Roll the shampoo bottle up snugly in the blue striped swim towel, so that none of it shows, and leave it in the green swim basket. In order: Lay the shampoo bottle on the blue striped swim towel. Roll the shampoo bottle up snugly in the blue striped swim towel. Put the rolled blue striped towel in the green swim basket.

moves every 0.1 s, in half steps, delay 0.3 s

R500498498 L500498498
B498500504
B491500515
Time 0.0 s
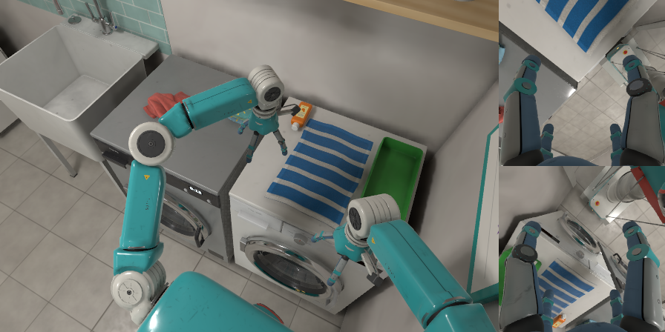C556 R558685311500600500414499552126t500427623i572500623m500572623r428500623e571613242 L512684393500600500586500449126t500573623i573500623m500427623r427500623e450644359

R497496496 B482500532
R493494493 L491492494 B475500547
B469501559
L498498500 B464501571
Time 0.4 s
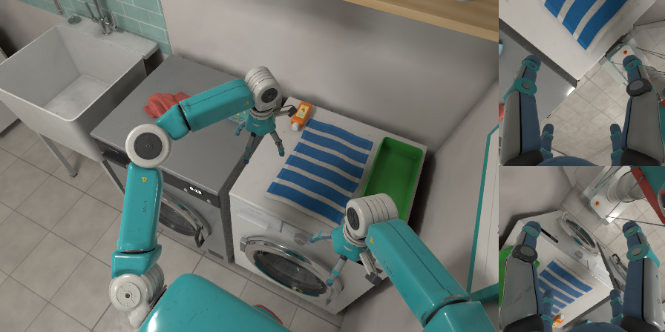C556 R554686310499600500412499548126t500427623i572500623m500572623r428500623e570613241 L505685391500600500588500453126t500573623i573500623m500427623r427500623e444644353

R500498502 B461502581
L498496498 B461503586
R498498500 B463504589
L498498500 B467505587
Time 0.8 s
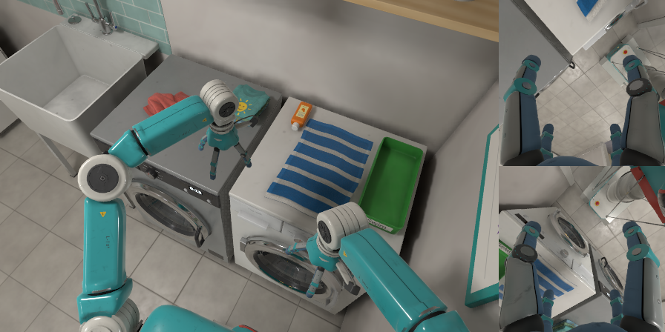C556 R539685304500600500406500535126t500427623i572500623m500572623r428500623e565613239 L478684376500600500594500466126t500573623i573500623m500427623r427500623e424644331

B472506580
R502498500 L502498500 B480508566
B489509551
L503500504 B499510536
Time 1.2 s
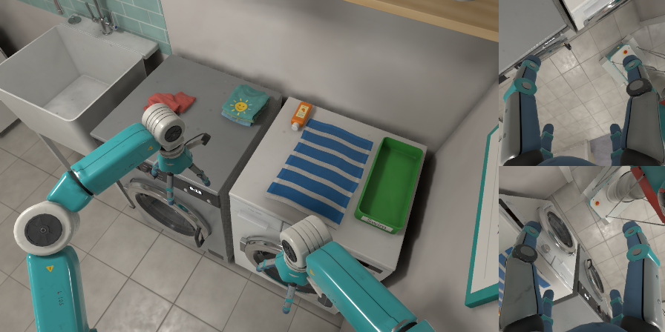C556 R524685297500600500402500519126t500427623i572500623m500572623r428500623e560613238 L451684358501600500598499482126t500573623i573500623m500427623r427500623e406644305

B510511529
R502498502 B521512529
B532512529
B541512533
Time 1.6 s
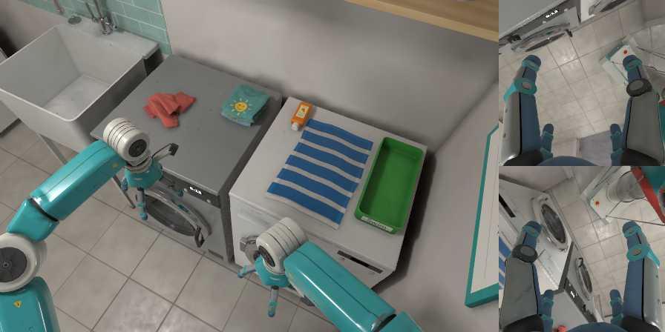C556 R514685300499600500400499506126t500427623i572500623m500572623r428500623e557613245 L435684351500600500600500495126t500573623i573500623m500427623r427500623e396644293

B548513543
B551514549
B552515551
B551516547
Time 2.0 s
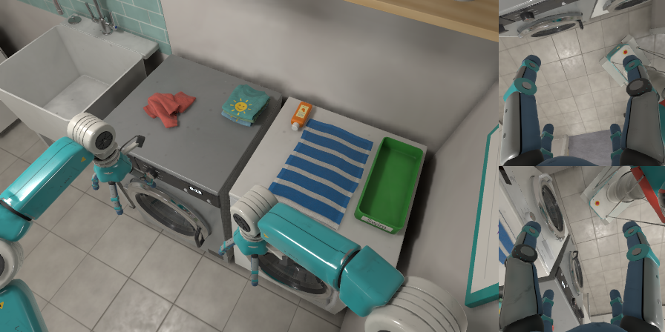C556 R501685319499600500400499490126t500427623i572500623m500572623r428500623e553613272 L415684358500600500599500511126t500573623i573500623m500427623r427500623e385644293

R500498498 B547517539
B539518529
L502496498 B530519516
B519521500
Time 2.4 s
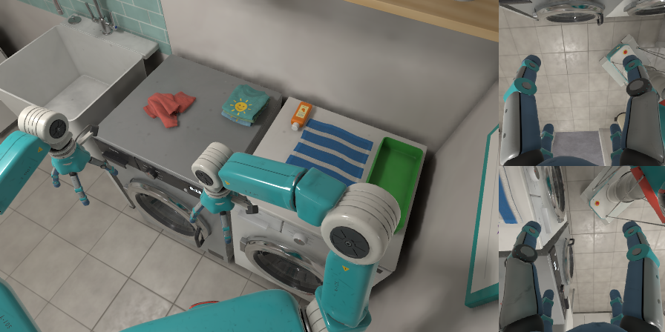C556 R481685342500600500404500470126t500427623i572500623m500572623r428500623e541613306 L388684362500600500595500531126t500573623i573500623m500427623r427500623e373644293

B510522486
R505496493 L505494495 B513522478
B525521480
B539520475
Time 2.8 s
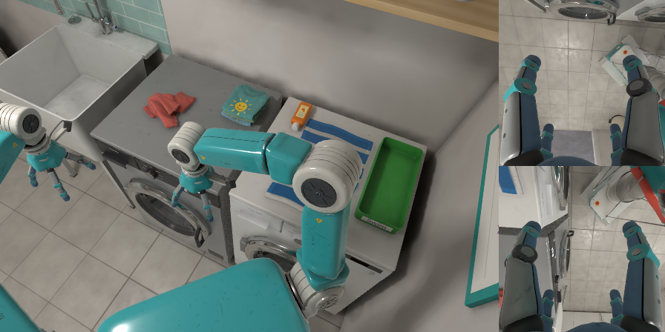C556 R473685350500600500407500464126t500427623i572500623m500572623r428500623e536613318 L379684365501600500593499537126t500573623i573500623m500427623r427500623e369644294

B548519470
B554518466
R503496495 L503496495 B555516463
B551515463
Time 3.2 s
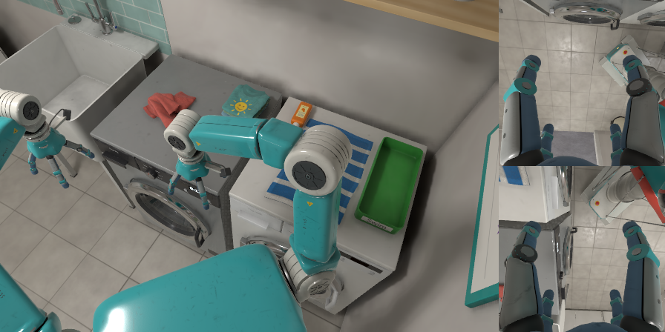C556 R467685365500600500407500464126t500427623i572500623m500572623r428500623e530613333 L374684379500600500593500537126t500573623i573500623m500427623r427500623e363644309

B542514465
B529513467
B515513470
hold
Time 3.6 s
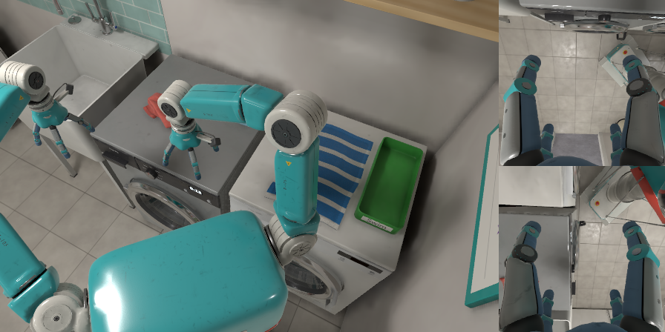C556 R461686385500600499406500466126t500427623i572500623m500572623r428500623e524613351 L368685402500600500594500535126t500573623i573500623m500427623r427500623e356644331

hold
hold
hold
hold
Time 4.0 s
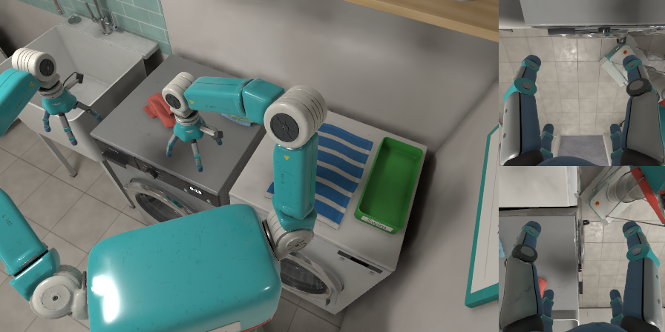C556 R465685387499600500404499471126t500427623i572500623m500572623r428500623e524613351 L373684409500600500595500530126t500573623i573500623m500427623r427500623e356644340

L502496498
hold
hold
hold
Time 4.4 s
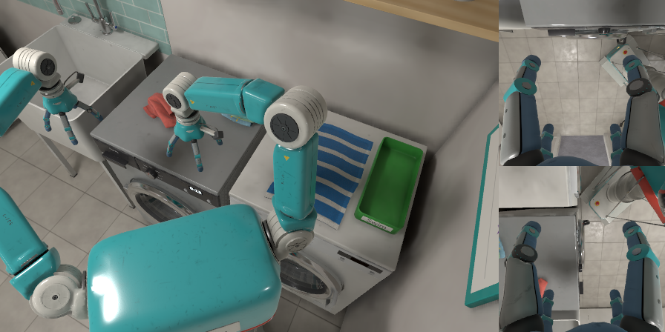C556 R465685388500600500404499471126t500427623i572500623m500572623r428500623e524613351 L373684409500600500595500530126t500573623i573500623m500427623r427500623e356644340

B500500500
R500508498e506512513 L500508498e487530508
R500524498e515532526 L500524500e473568517
R500536502e518548533 L498538502e471588522
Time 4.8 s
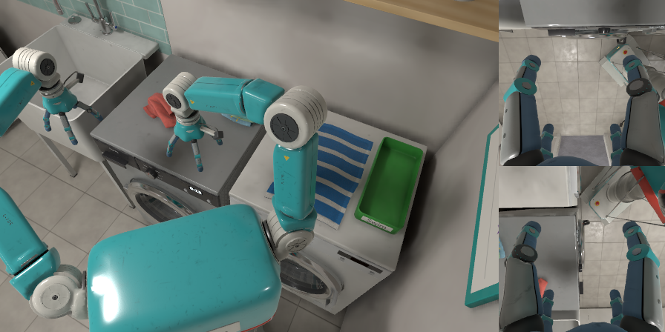C556 R465685388500600500404500471126t500427623i572500623m500572623r428500623e524613351 L372684409500600500595500530126t500573623i573500623m500427623r427500623e356644340

R500536502e520552533 L498536500e477586520
R501526496e520544531 L501524496e483570517
Re518528529 Le490546514
hold
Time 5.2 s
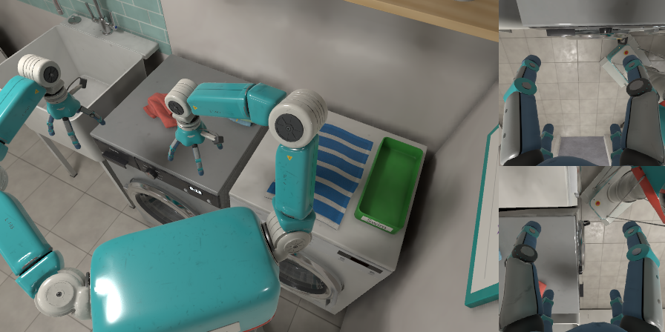C556 R464693388500600500404500471126t500427623i572500623m500572623r428500623e528622358 L372692409500600500596500530126t500573623i573500623m500427623r427500623e351660344

L502498498
hold
hold
R517506513500492500500t500503500i497500500m500497500r503500500e519512523 Lt500497500i496500500m500503500r504500500
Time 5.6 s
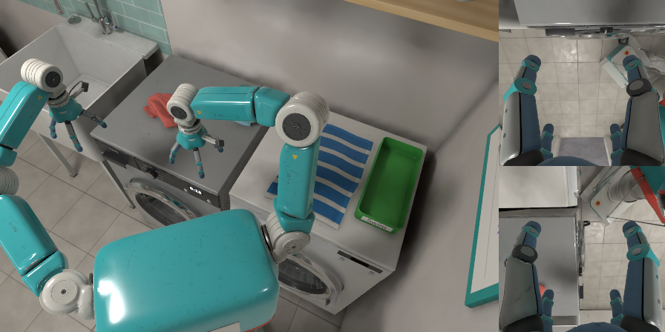C556 R464694388500600500404500471126t500427623i572500623m500572623r428500623e530625361 L372693409500600500596500530126t500573623i573500623m500427623r427500623e350666346

R534512530500484498500t500512500i489500500m500489500r511500500e537524544 Lt500488500i488500500m500512500r512500500
R552518547502474498500t500506502i494500502m500494502r506500502e554540563 Lt500488500i488500500m500512500r512500500
R564524559501466496500t500512502i481500503m500481503r519500503e568554571 Lt500490500i489500500m500511500r511500500
R571526566501464496500t500500499i498500499m500498499r502500499e565552555 Lt500494500i489500500m500511500r511500500
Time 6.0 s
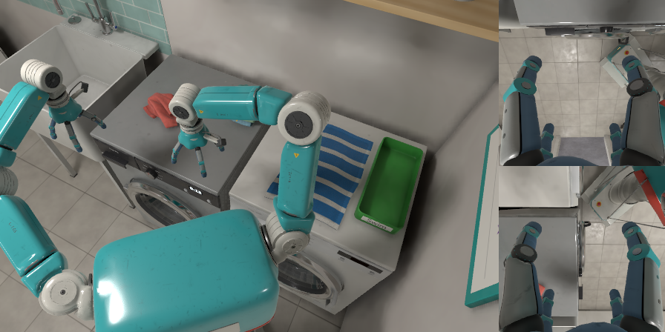C556 R468696391500600500406500466122t500432624i568500624m500568624r432500624e534628366 L372693409500600500596500530122t500568624i567500624m500432624r433500624e350666346

R574526570501464496500i501500498m500501498r499500498e558542536 Lt500495500i489500500m500511500r511500500
R571524566502464498500t500498498i504500497m500504497r496500497 Lt500495500i489500500m500511500r511500500
R571526566501464496500t500503500i495500500m500495500r505500500 Lt500494500i489500500m500511500r511500500
R572526568503464495500t500517501i475500500m500475500r525500500 Lt500493500i489500500m500511500r511500500
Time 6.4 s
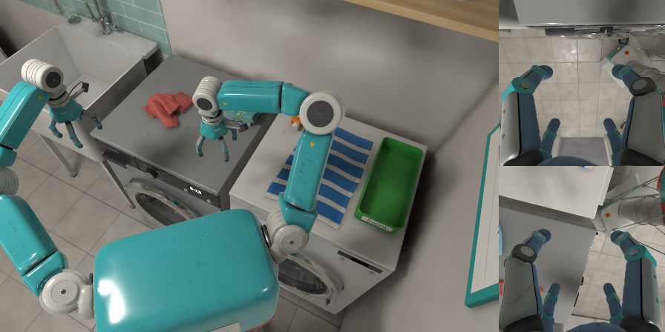C556 R483702405503600501418503443109t500438624i560500624m500560624r440500624e548638378 L372693409500600500596500529096t500556624i553500624m500447624r447500624e350666346

R572526568503464495500t500501500i501500500m500501500r499500500 Lt500492500i489500500m500511500r511500500
R571526566501462496500i508500499m500508499r492500499 Lt500491500i488500500m500512500r512500500
R571526566501462496500 Lt500491500i488500500m500512500r512500500
R571526566501464496500e530528507 Lt500489500i494500500m500506500r506500500
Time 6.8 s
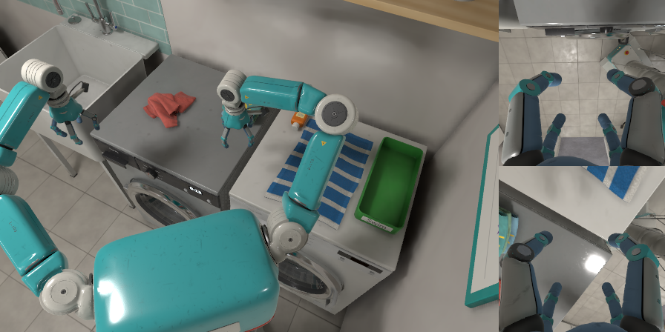C556 R498708420505600503436506423088t500447624i548500625m500548625r452500625e558646382 L372693409500600500596500529075t500548624i540500624m500460624r460500624e350666346

R571526566503464495500e525526505 Lt500488500i494500500m500506500r506500500
R571524566503462495500e524528508 Lt500488500m500504500
R573526566501462496500e520530510 Lt500494498i487500496m500513496r513500496
R574526568502464498500 Lt500496499i498500499m500502499r502500499
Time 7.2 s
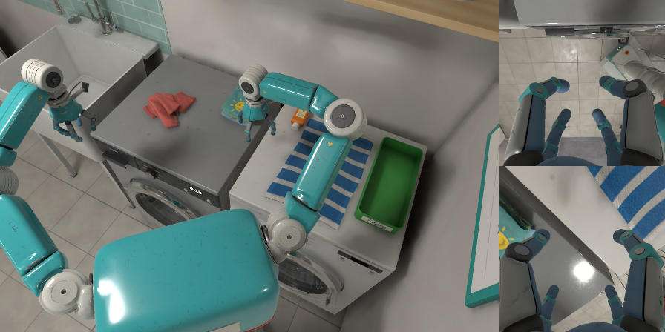C556 R514714435507600506460508409107t500440623i560500623m500560623r440500623e564653384 L372693409500600500596500530052t500535624i530500624m500470624r470500624e350666346

R572526568502464498500 Lt500498500i501500500m500499500r499500500
R572526568503462495500
R571526566503462495500
R572526568503462495500
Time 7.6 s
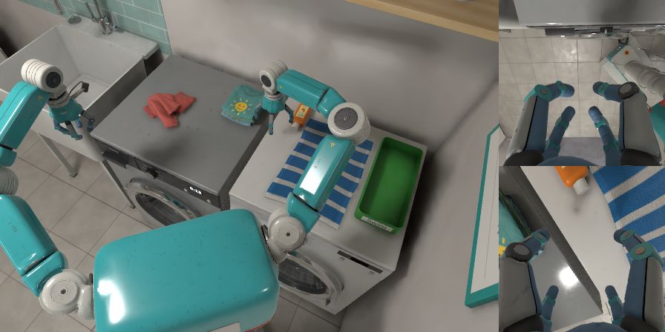C556 R530720450507599508486509401108t500439623i560500623m500560623r440500623e568660387 L372693409500600500596500530039t500528623i524500622m500475622r476500622e350666346

R571524566501462496500
R569524563501464496500
R564522559502466498500
R549516546502474498500
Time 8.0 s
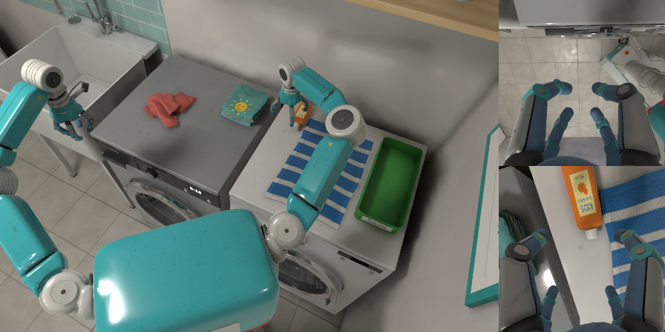C556 R545727465507599511514510402108t500439623i560500623m500560623r440500623e568667392 L372693409500600500596500530040t500527623i526500623m500474623r474500623e350666346

R532510531502484498500
R515504514502492498500
hold
R502496498
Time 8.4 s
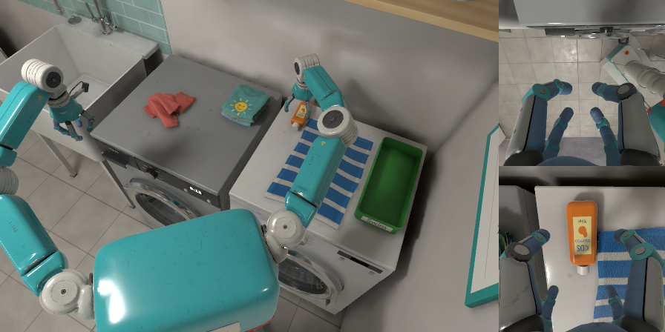C556 R556731476506599513533510406108t500439623i560500623m500560623r440500623e564674397 L372693409500600500596500529040t500527623i526500623m500474623r474500623e350666346

hold
hold
R500496498
R500494498 L500496498
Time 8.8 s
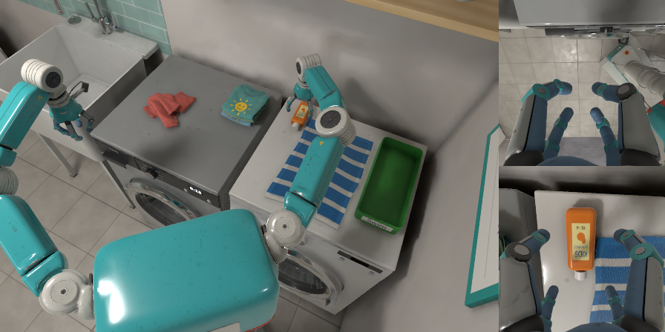C556 R557731476507599514534511407108t500439623i560500623m500560623r440500623e564674397 L372693409500600500596500530040t500527623i526500623m500474623r474500623e350666346

R500492498 L501494496
hold
hold
hold
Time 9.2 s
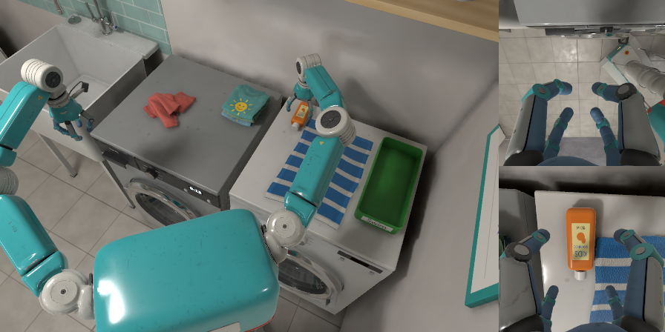C556 R557731476507599514534511407108t500439623i560500623m500560623r440500623e564674397 L372693409500600500596500530040t500527623i526500623m500474623r474500623e350666346

R503518506
R507538515
R507544515
R506540511
